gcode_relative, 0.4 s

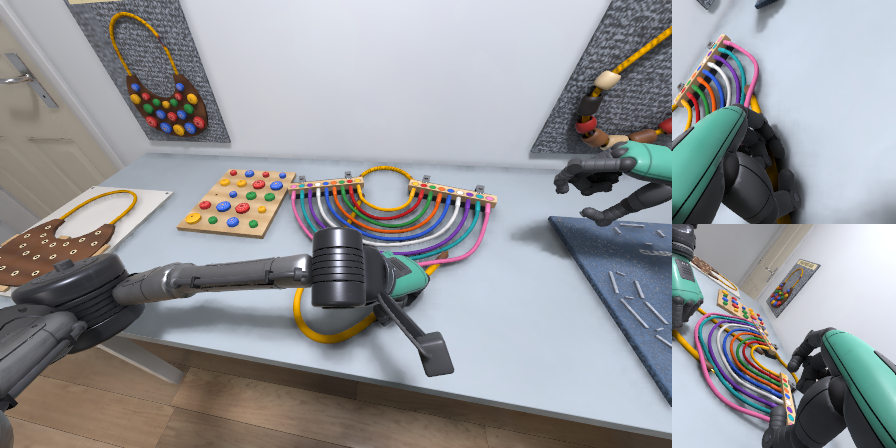R 559 -271 126, 18 53 -83, 23 79 56, 25, tips 16 20 106, 17 75 108, 7 44 74, -10 40 66, -22 39 59. L 418 -34 -5, 1 1 -100, -74 67 0, 5, tips 17 -32 106, 18 -61 107, 6 -43 74, -10 -40 66, -22 -39 59. Base. Head 10 27. Camera 217 16 378, 70 16 -69, 17 -98 -5

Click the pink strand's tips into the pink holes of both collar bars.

T1 G91 G1 X0.0 Y0.0 Z0.0 A0.0 B0.0 C0.0 S24.7
T2 G91 G1 X25.3 Y16.2 Z1.0 A0.0 B0.0 C0.0 S0.0
T2 M100 (thumb) 1.2 -3.6 -2.1
T2 M100 (index) 1.3 3.6 -1.2
T2 M100 (middle) 0.8 0.0 -4.6
T2 M100 (ring) 0.0 0.0 -4.4
T2 M100 (little) 1.5 0.0 -4.4
